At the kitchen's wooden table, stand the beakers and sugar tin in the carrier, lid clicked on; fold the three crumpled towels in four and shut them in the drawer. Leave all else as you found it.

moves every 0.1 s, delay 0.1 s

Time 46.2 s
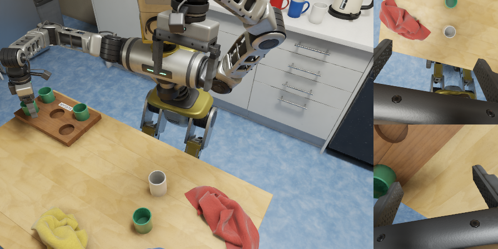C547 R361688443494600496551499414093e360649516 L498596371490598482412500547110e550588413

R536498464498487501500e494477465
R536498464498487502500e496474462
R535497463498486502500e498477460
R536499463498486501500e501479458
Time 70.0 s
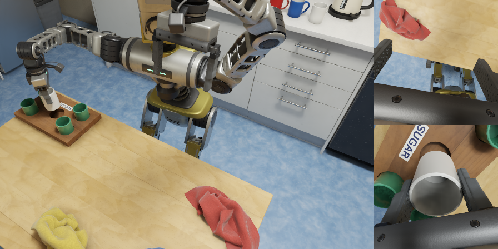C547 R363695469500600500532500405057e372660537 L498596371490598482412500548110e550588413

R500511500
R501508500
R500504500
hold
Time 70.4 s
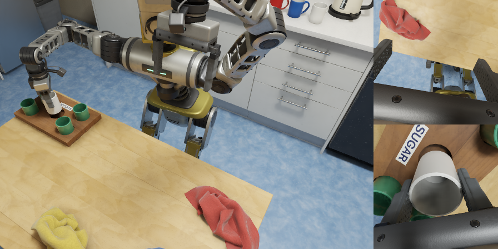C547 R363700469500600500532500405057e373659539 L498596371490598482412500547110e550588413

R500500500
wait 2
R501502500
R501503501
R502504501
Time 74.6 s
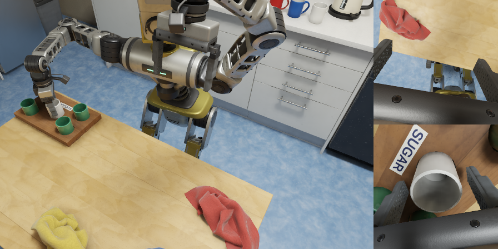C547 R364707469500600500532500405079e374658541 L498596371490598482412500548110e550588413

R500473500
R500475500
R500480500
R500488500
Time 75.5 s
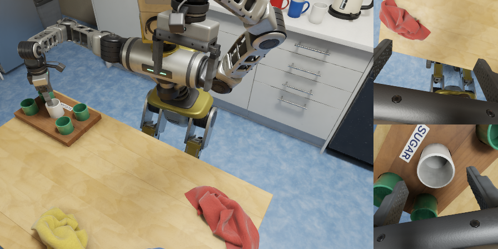C547 R364694469500600500532500405079e373657539 L498596371490598482412500547110e550588413

R494496481500496502495
R492496475499494503495
R489497467498493503495
R487499462498492503495
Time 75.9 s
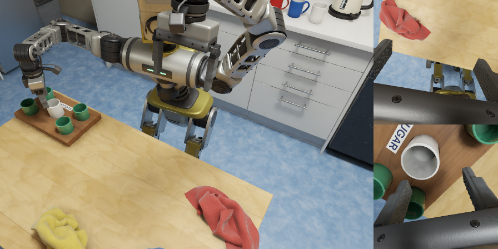C547 R361693459497600499539500408067e366653529 L498596371490598482412500547110e550588413

R486502458498492503495
R486504457498493503495
R486504456498493503495
R485505455497493503495
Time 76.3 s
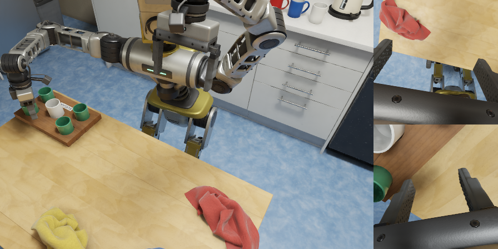C547 R355693444493600496548500412059e360650517 L498596371490598482412500547110e550588413

R485506455497493503495e494491463
R485506455497494504495e495491462
R485505455497494504500e498491464
R485506455497493503500e500494463
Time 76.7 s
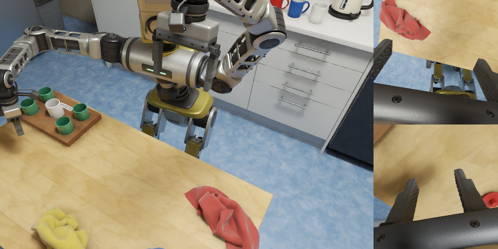C547 R348696421489599492557500418049e356646496 L498596371490598482412500547110e550588413

R484504455497493503500
R485505455498493503500
R485507456498493503500
R485509457497494503500
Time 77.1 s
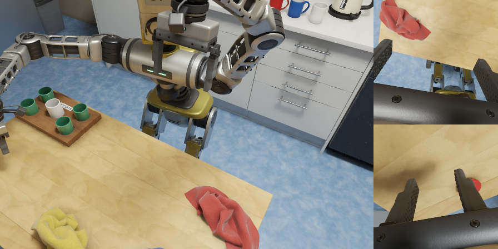C547 R341699402486598488566500425049e358645478 L498596371490598482412500548110e549588413

R485511459497495503500
R486512462497496503500
R488512468498497502500
R489511475498498502500
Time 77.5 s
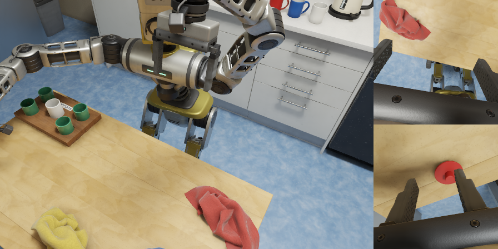C547 R335703387484597484571500429049e361647465 L498596371490598482412500548110e550588413

R491509481
R493507487499499501500
R497504493
hold
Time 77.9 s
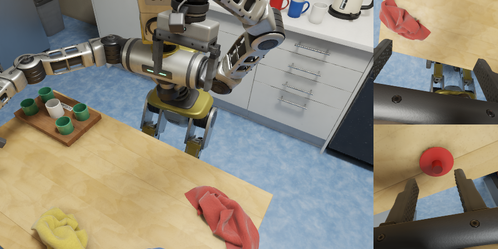C547 R331707378483597482573500431049e366650455 L498596371490598482412500547110e550588413

hold
R498504499
R496509497
R495514495499500500500
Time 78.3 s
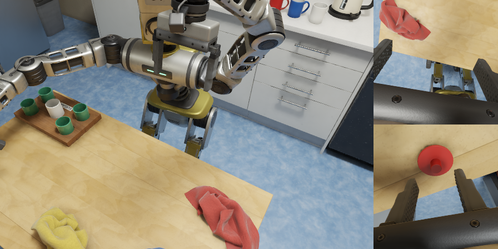C547 R330709377482597482573500431049e366650454 L498596371490598482412500547110e550588413

R495517494
R496518496
R498518497
R498515499
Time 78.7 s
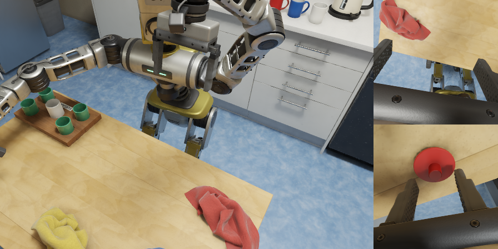C547 R328716375483597481573500431049e369654450 L498596371490598482412500547110e550588413

R499512499
hold
R500502500
hold
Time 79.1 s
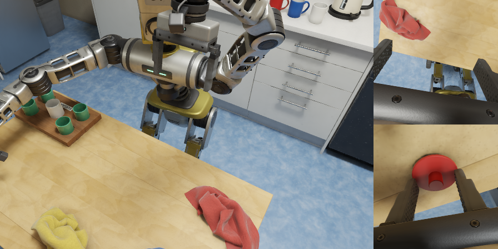C547 R328720375482597481573500431049e370657449 L498596371490598482412500548110e549588413

hold
R500500500500500501491
hold
R500500500500500500491
R500500500
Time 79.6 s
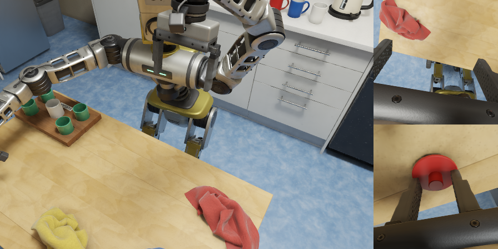C547 R328720375482596481573500431035e370657449 L498596371490598482412500548110e550588413

R500500500500500500491
hold
R500500500500500500491
hold
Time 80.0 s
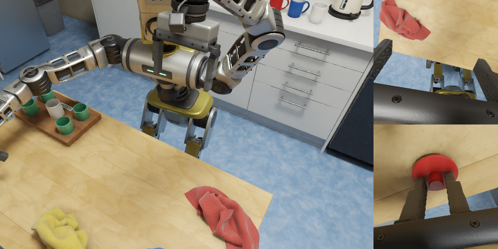C547 R328720375482596481573500431017e370657449 L498596371490598482412500547110e550588413

R500500500500500500492
hold
R500500500500500500493
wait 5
R500495500
R501491500
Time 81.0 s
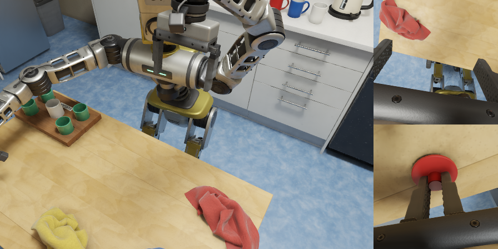C547 R328720375482596481573500431016e370657449 L498596371490598482412500548110e550588413

R501486502
R502483505
R504479510500501500500
R506477515500503499500
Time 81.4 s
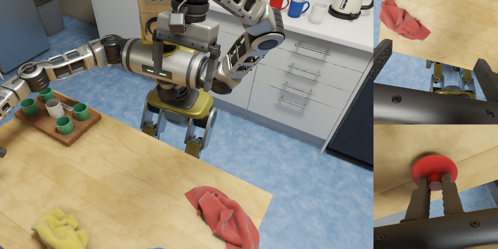C547 R329713376482596481573500431016e367652454 L498596371490598482412500548110e550588413

R508475521500503499500
R511474526500504499500
R512475529500504500500
R512477531501504500500
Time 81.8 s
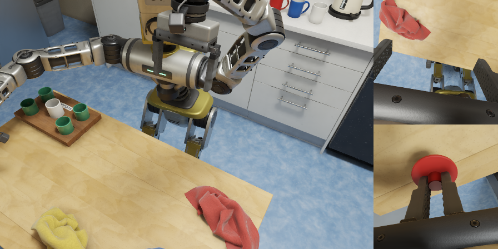C547 R333702386481596481569499427016e360647468 L498596371490598482412500548110e550588413

R512481534501505499500
R512485536500505499500e492491537
R512489538500506499500e493496536
R513492539501506499500e495501536
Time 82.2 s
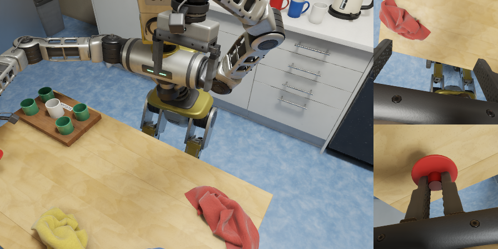C547 R338695399480596483564500423016e357644480 L498596371490598482412500548110e550588413

R513494540501506500500e497502536
R513495541501506500500
R512495541500506499500
R512495540500506499500
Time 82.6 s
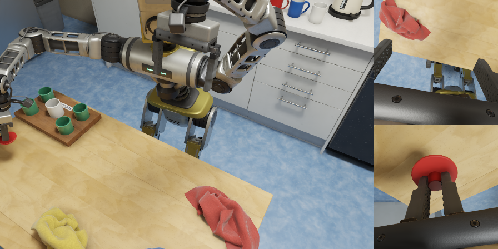C547 R344692416478596485557500418016e356645496 L498596371490598482412500547110e550587413

R512495540501506499500
R513495540501506500500
R513495541501506500500
R513495541500506500500
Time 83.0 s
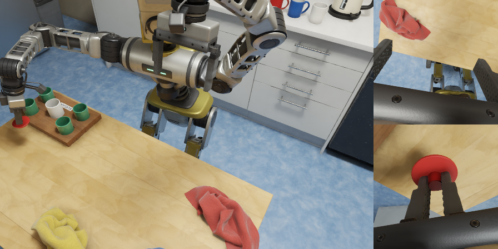C547 R351689436477596487548500412016e360649516 L498596371490598482412500547110e550588413

R513497540500507499500
R513498540501507499500e515515531
R513501539501506499500
R514503537501506500500
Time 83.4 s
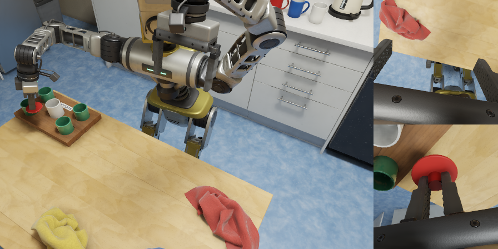C547 R356688451476596489540499408016e365654527 L498596371490598482412500547110e550588413

R513505533501506500500
R511507527500505500500
R507509519500503499500
R504510512
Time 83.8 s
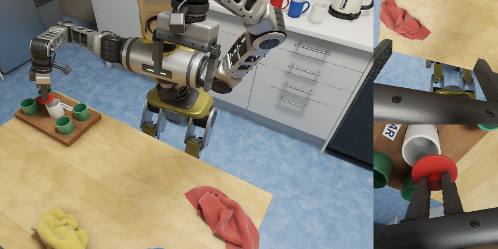C547 R362691466475596491532499405016e375660541 L498596371490598482412500548110e550588413

R502510506
R501509502
hold
R500502500
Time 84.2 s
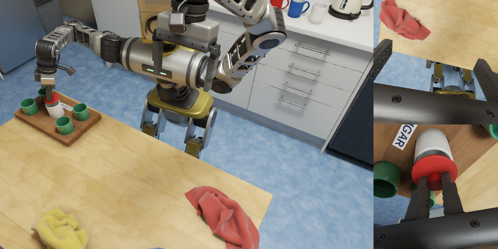C547 R363694469476597491532499405016e377661543 L498596371490598482412500547110e550588413

hold
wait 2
R500501500
hold
R500502500
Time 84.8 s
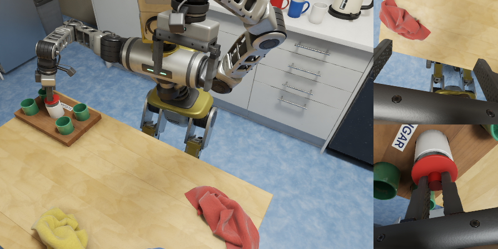C547 R363695469476597491532499405016e377661543 L498596371490598482412500548110e550588413

R500502500
R500502500
R500502500
R500502500
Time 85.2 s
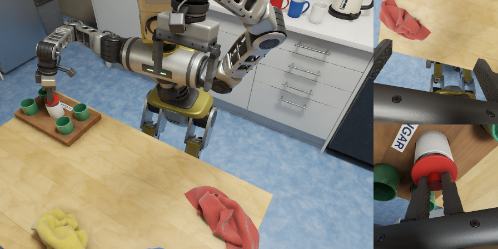C547 R363696469476597491532499405016e377661543 L498596371490598482412500547110e550588413

R500502500
R500503500
R500503500
R500502500
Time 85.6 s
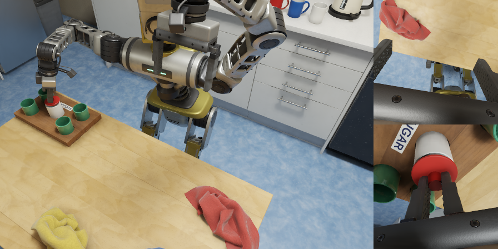C547 R363697469476597491532499405016e377661544 L498596371490598482412500547110e550588413

R500502500
R500502500e500503498
R500502500
R500502500
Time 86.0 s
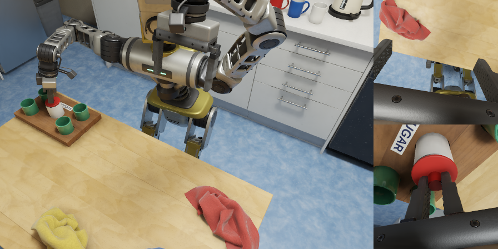C547 R363698469476597491532499405016e378661544 L498596371490598482412500547110e550588413

R500502500
R500502500
R500503500
hold
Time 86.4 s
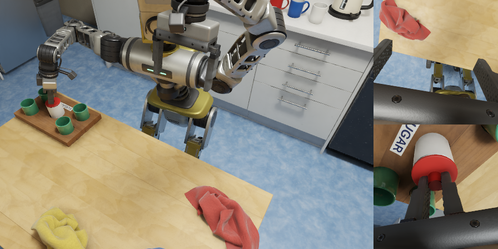C547 R363699469476597491532500405016e378661544 L498596371490598482412500547110e550588413

R500503500
R500504500
R500500500500500500500
hold
hold
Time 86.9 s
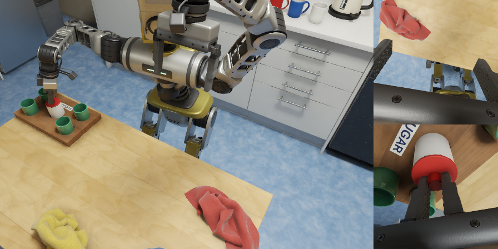C547 R363699469475597491532500405016e378661544 L498596371490598482412500547110e550588413

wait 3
R500501500
R500504500
R500506500
R500507500
R500507500
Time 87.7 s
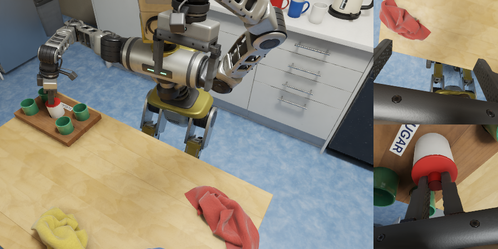C547 R363699469475596491532500405016e378661544 L499596371490598482412500548110e550588413

R500508500
R500509500
hold
R500510500
hold
hold
R500509500
hold
hold
R500510500
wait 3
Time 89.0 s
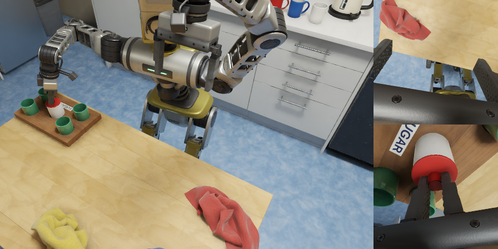C547 R363699469474596491532500405016e378661544 L499596371490598482412500547110e550588413

R499503500
R500505500
R500504500
R501502500
R500500500
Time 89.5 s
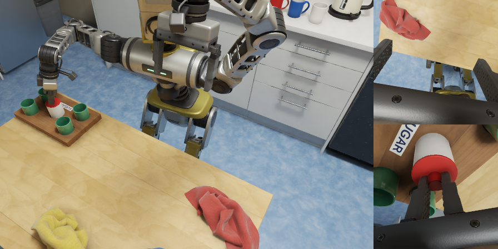C547 R363699469475596491532500405016e378661544 L499596371490598482412500548110e550588413

R500498500
hold
hold
hold
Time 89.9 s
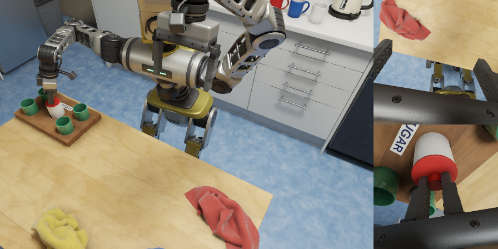C547 R363699469475597491532500405016e378661544 L498596371490598482412500547110e550588413

hold
R501502500500500500533
hold
R500501500
hold
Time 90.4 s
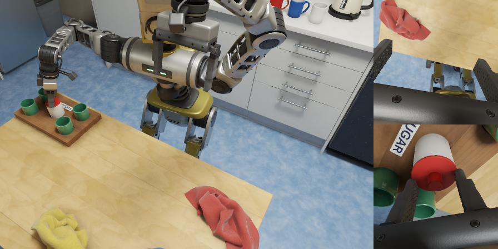C547 R363699469475597491532500405049e378661544 L498596371490598482412500547110e550588413

hold
hold
R500490500
R500479500
R500472500
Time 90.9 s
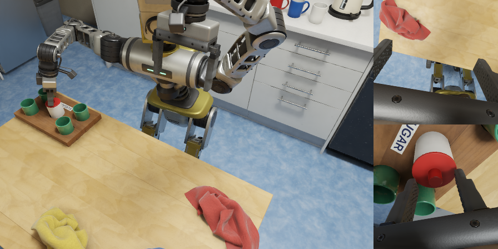C547 R363695469475597491532500405049e377660543 L498596371490598482412500547110e550588413

R499469500e493488494
R499471500e493486493
R500476500e494489494
R500486500
